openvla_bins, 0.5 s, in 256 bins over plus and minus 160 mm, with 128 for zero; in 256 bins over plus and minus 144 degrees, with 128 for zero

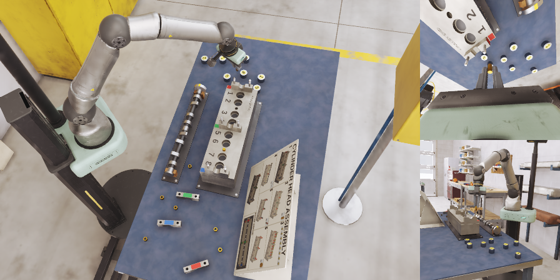R 106 -294 1476, 27 31 91, -70 -59 41, 11. Base. Camera 1347, -7 -50 -86

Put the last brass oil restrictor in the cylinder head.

123 209 97 128 128 128 0 128 128 128
